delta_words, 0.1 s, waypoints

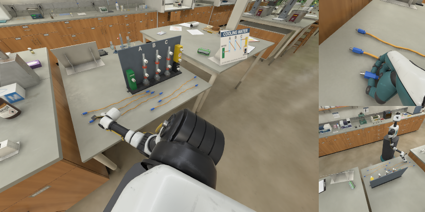R -411 712 423, -37 90 -24, -54 1 84, 3, tips 16 33 107, 19 58 108, 6 45 62, -10 43 56, -22 42 51. Base. Head -64 49. Camera 709, 2 76 65, 100 -2 0

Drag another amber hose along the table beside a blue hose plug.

R up 1 tipaway 0 open 5t500496500i499504500m500499501r500500499l501499501 B500500500 E503499
